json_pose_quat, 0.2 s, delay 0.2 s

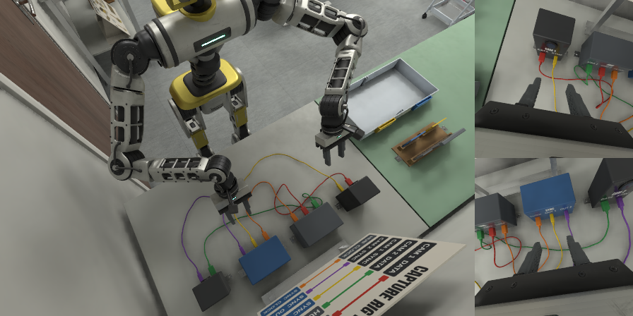R 515 -169 151, 51 0 -86, -1 -100 0, 50. L 522 218 151, 51 0 -86, -1 -100 0, 50. Base. Camera 641 -233 926, -36 19 -91, 53 85 -3
{"right": {"position": [0.515, -0.169, 0.151], "rotation": [0.001, 0.965, -0.006, 0.263], "gripper": 0.050}, "left": {"position": [0.522, 0.218, 0.151], "rotation": [0.000, 0.965, -0.004, 0.263], "gripper": 0.050}, "base": [0.000, 0.000, 0.000]}

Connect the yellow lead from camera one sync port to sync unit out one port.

{"right": {"position": [0.512, -0.169, 0.155], "rotation": [0.001, 0.966, -0.006, 0.260]}, "left": {"position": [0.518, 0.218, 0.157], "rotation": [0.000, 0.966, -0.004, 0.260]}}
